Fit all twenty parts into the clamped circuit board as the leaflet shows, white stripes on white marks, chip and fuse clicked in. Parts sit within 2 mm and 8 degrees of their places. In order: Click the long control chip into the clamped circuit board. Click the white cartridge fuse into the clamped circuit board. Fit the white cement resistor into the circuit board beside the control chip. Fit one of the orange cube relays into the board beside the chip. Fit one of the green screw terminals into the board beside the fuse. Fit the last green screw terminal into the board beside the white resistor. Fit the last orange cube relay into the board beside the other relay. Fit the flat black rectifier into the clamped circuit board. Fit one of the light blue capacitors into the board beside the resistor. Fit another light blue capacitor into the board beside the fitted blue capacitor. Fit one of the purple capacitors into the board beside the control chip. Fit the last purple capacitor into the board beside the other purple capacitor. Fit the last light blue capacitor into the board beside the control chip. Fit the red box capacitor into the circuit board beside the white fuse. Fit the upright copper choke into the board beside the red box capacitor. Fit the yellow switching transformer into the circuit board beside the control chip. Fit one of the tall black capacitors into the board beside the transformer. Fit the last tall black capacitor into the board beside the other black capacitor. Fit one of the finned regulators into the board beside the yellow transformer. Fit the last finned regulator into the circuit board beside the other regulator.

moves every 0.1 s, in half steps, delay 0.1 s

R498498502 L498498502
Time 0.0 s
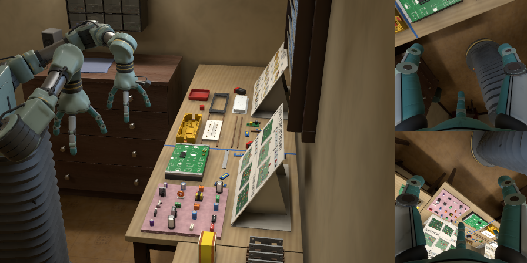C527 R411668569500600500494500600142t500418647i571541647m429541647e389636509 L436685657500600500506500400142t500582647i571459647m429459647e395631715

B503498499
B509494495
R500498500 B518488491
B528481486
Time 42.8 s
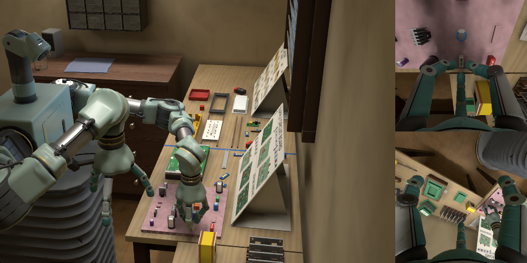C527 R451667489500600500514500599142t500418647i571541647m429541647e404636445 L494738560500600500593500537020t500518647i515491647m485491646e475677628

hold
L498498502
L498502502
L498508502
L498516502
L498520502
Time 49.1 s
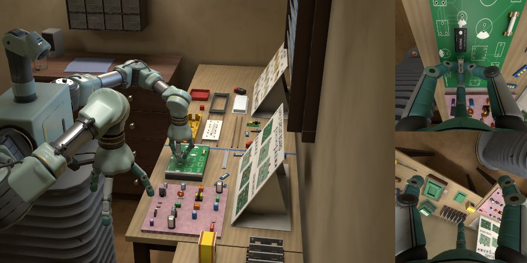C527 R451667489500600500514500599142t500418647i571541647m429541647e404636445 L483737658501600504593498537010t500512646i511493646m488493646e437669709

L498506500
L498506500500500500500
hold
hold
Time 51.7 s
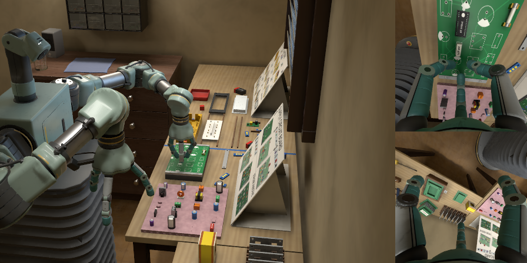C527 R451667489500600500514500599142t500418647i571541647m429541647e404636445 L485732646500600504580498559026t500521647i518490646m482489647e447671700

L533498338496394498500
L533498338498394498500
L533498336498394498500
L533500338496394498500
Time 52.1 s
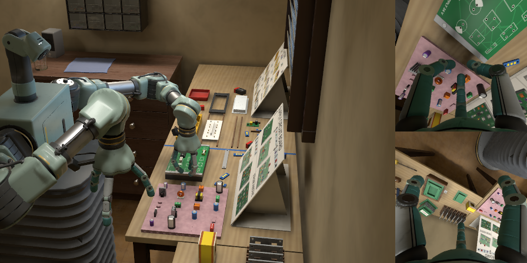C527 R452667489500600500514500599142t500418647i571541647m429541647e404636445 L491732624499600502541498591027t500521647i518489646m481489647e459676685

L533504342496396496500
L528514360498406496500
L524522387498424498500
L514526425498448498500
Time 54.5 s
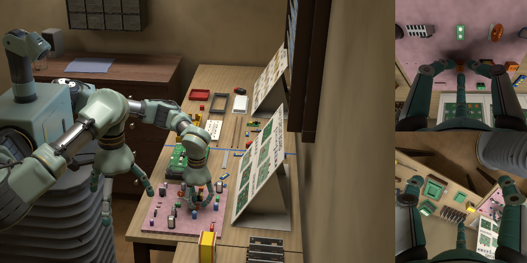C527 R451667489500600500514500599142t500418647i571541647m429541647e404636445 L498741588500600500462500593027t500521647i518489646m481489647e470689652

L498504502
hold
hold
Lt500496500i497502500m504502500
Lt500495500i496502500m505503500
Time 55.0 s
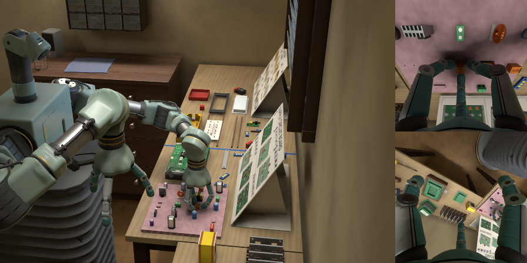C527 R451667489500600500514500599142t500418647i571541647m429541647e404636445 L498742588500600500462500593027t500521647i518489646m481489647e470690652

Lt500495500i496502500
Lt500495500i496502500m505503500
Lt500495500i500501500m503502500
Lt500497499i496503498m504503498
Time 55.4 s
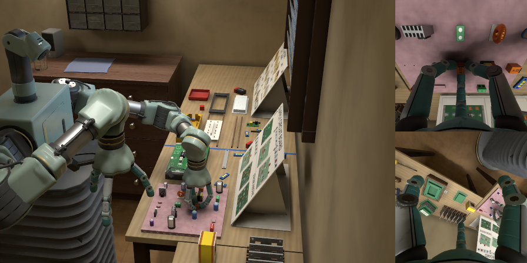C527 R451667489500600500514500599142t500418647i571541647m429541647e404636445 L498742588500600500462500593018t500516647i515491647m485491647e470690652

Lt500496497i493504496m506504496
Lm506503496
Li494504497m504502497
Lm503501498
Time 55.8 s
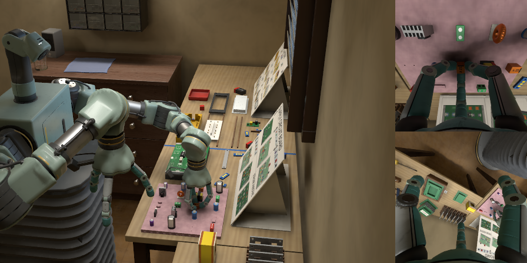C527 R451667488500600500514500599142t500418647i571541647m429541647e404636445 L498742588500600500462500593015t500515646i514491646m488493646e470690652

hold
hold
L498488502
L496476506500502500500
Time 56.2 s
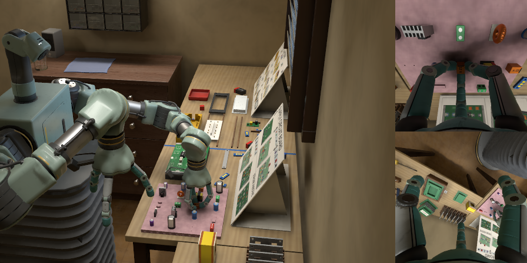C527 R451667489500600500514500599142t500418647i571541647m429541647e404636445 L498742588500600500462500593015t500515646i514491646m487493646e470690652

L493452522500512500500
L488434545500522500500
L478434583500542502500
L470448618500560502500i496505498
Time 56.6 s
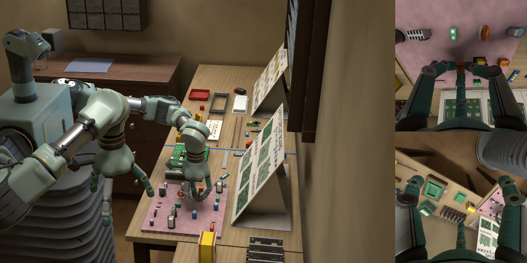C527 R451667488500600500514500599142t500418647i571541647m429541647e404636445 L497734594500600500472500596015t500515646i514491646m487493646e470684659

L464470646500574502500
L461486660500580502500
L459494664502582504500
L459498666502584504500
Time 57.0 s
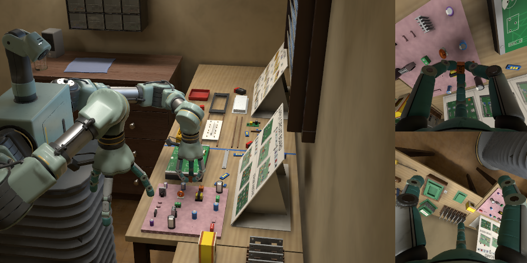C527 R451667489500600500514500599142t500418647i571541647m429541647e404636445 L492730615500600500509500600015t500515646i515492646m488492645e464678675

L459498664504584502500
L459498664502586502500
L457496665504586502500
L457498665504584502500i494505497m502501500
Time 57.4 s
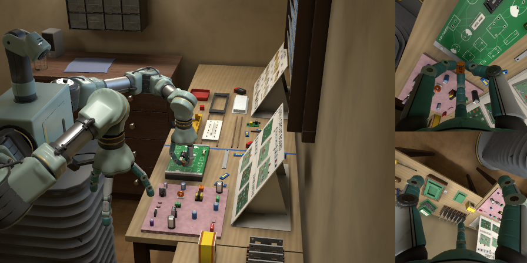C527 R451667489500600500514500599142t500418647i571541647m429541647e404636445 L486730642499600502553499585015t500515646i515492646m488492645e450672697

L459498660504582502500
L462504652502578500500
L467514624502566500500
L475524593502550500500
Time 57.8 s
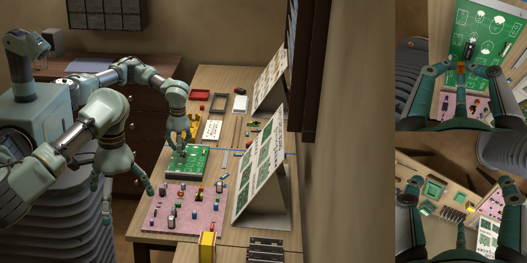C527 R451667489500600500514500599142t500418647i571541647m429541647e404636445 L480731667500600503585498553015t500515646i515492646m487492646e431667712

L485524555502530500500
L491520527i496504497m501501499
L496510508t500497499i496503498
hold
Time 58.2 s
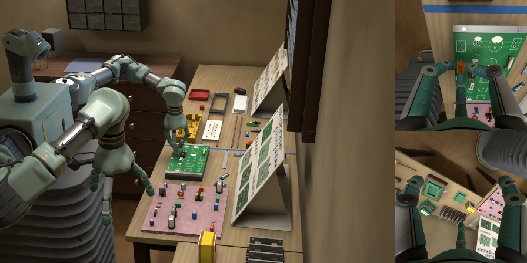C527 R451667489500600500514500599142t500418647i571541647m429541647e404636445 L478735677501600504593498537015t500515646i515492646m487493646e422666717

Li495504498
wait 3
L498498498
L498498496
hold
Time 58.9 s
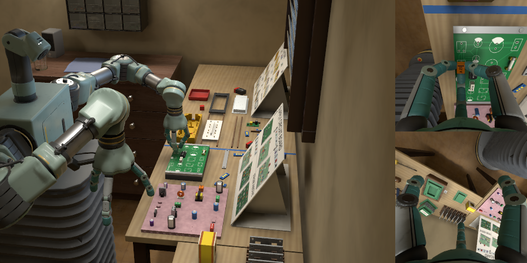C527 R451667489500600500514500599142t500418647i571541647m429541647e404636445 L478735677501600504593498537016t500516646i514492646m487493646e422667717

hold
hold
L500498498498498500500
L500498496496498500500
L500500496
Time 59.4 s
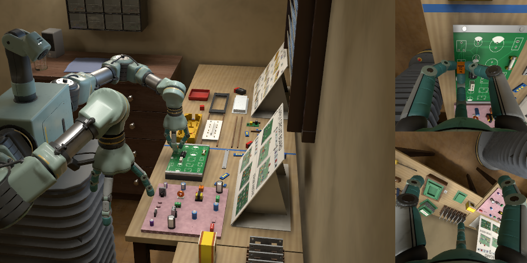C527 R451667489500600500514500599142t500418647i571541647m429541647e404636445 L478735677501600504593498537016t500516646i514492646m487493646e422667717

L498502498496498500500
L498504500
L498504500
L498504500
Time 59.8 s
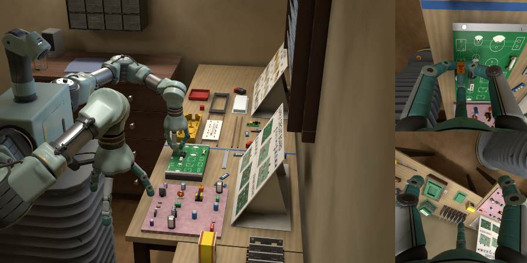C527 R451667489500600500514500599142t500418647i571541647m429541647e404636445 L478736676500600502592499539016t500516646i514492646m487493646e422667717

L498506498
hold
hold
L498498500
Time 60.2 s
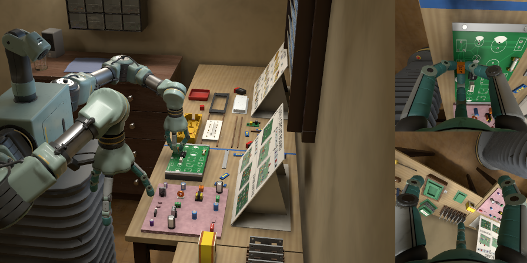C527 R451667489500600500514500599142t500418647i571541647m429541647e404636445 L478737676500600502592499539016t500516646i514492646m487493646e422667717

hold
hold
L498500500
Lt500497499i497503498m501500500
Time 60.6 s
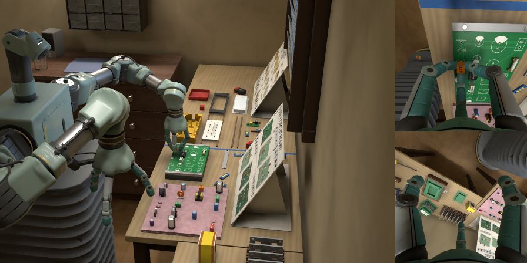C527 R451667489500600500514500599142t500418647i571541647m429541647e404636445 L478738676500600502592499539016t500516646i514492646m487493646e422667717

Lt500499500i499501500
Lt500501500i501500500m499500500
Lt500502500i502499500m498499500
Lt500503500
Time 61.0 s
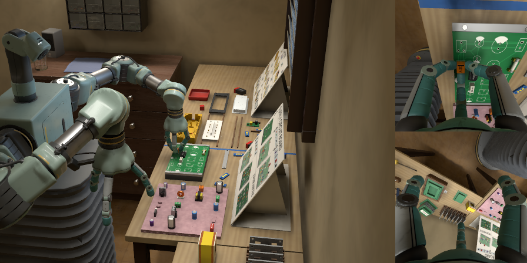C527 R451667489500600500514500599142t500418647i571541647m429541647e404636445 L478738676500600502592499539018t500517647i516491647m486492646e422667717

Lm498499500
Lm498499500
hold
Lm499499500
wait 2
L498488500
L498478498
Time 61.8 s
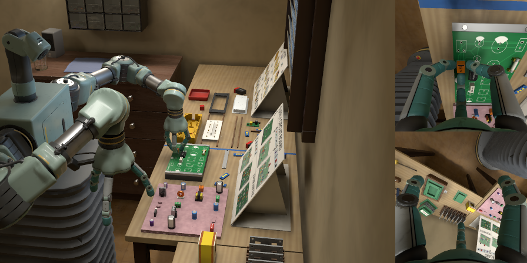C527 R451667489500600500514500599142t500418647i571541647m429541647e404636445 L478738676500600502592499539022t500519647i517490647m484491646e422667717

L500460494
L505450486
L520458457
L538472424500502500500
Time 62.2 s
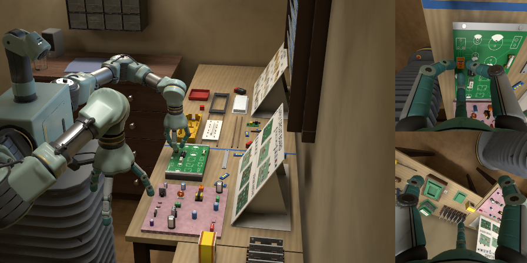C527 R451667489500600500514500599142t500418647i571541647m429541647e404636445 L479732675500600502592499539022t500519647i517490647m484491646e423666716

L556486387
L569494362e626512419
L574496348e633508403
L576496342498502500500
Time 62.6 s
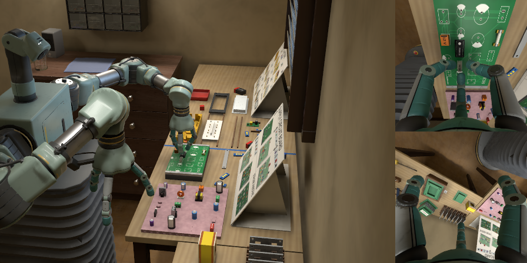C527 R452667489500600500514500599142t500418647i571541647m429541647e404636445 L488730657500600502592499538022t500519647i517490647m484491646e441668705

L576496342
L576496342
L577496342
L577498342
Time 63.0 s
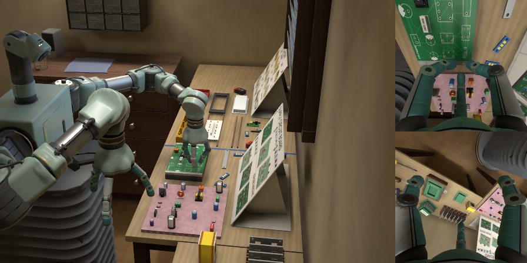C527 R451667489500600500514500599142t500418647i571541647m429541647e404637445 L500730632500600501593500537022t500519647i517490647m484491646e460669685

L574502346
L568508354498502498500
L554522383
L540536418
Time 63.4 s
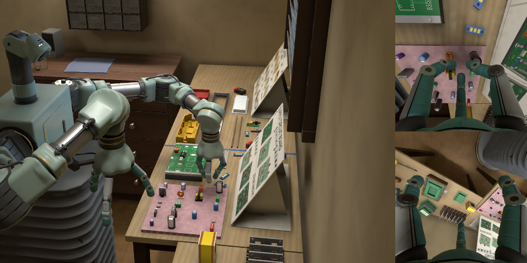C527 R451667489500600500514500599142t500418647i571541647m429541647e404637445 L513731607499600501593500537022t500519647i517490647m484491646e472670661

L522538455
L509530481
L502516496
hold
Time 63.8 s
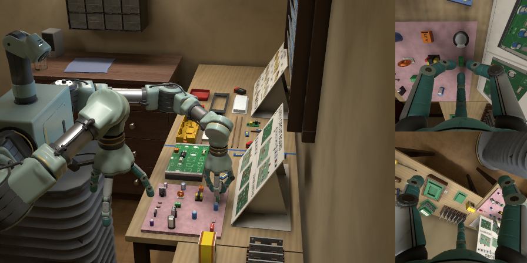C527 R451667488500600500514500599142t500418647i571541647m429541647e404637445 L516736599500600500593500536022t500519647i517490647m484491646e473673654

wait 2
L498498502
hold
L498498504
hold
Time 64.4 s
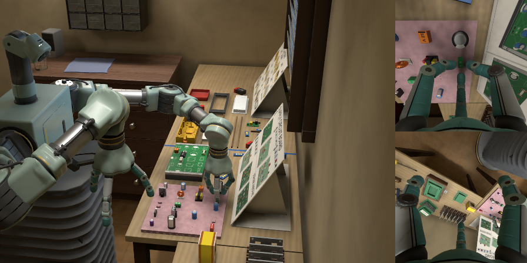C527 R451667489500600500514500599142t500418647i571541647m429541647e404637445 L517737598500600500593500537022t500519647i517490647m484491646e473674654

L498498504
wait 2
L498500502
L498502502
L498510502
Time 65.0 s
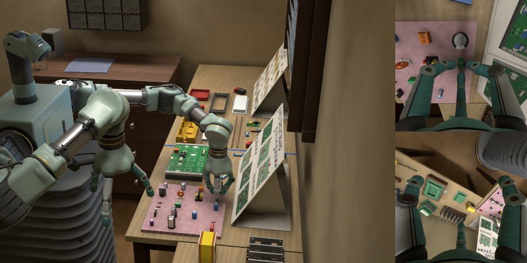C527 R451667489500600500514500599142t500418647i571541647m429541647e404637445 L517738599500600500593500536022t500519647i517490647m484491646e473674655

L498516502
L496520502
L496520502
L496516502
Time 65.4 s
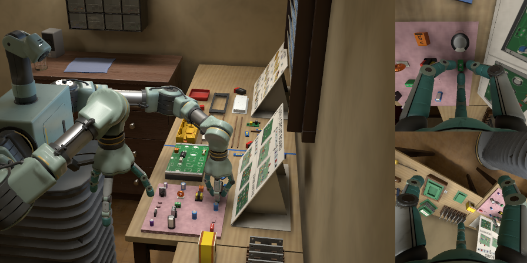C527 R451667489500600500514500599142t500418647i571541647m429541647e404637445 L516741599500600500593500537022t500519647i517490647m484491646e473676654

L498510502
hold
hold
L498498500
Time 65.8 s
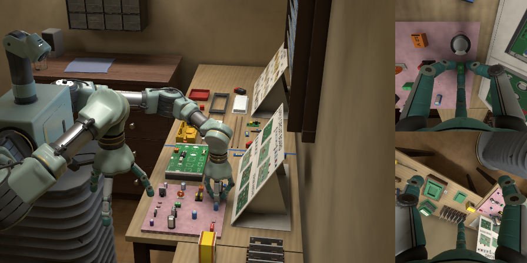C527 R451667489500600500514500599142t500418647i571541647m429541647e404637445 L517742599500600500593500537022t500519647i517490647m484491646e473677654

Lt500494500i496503500m504502500
hold
Lt500494500i496503500m504502500
Lt500494500i495502500m504502500
Lt500497498i497502498m503502498
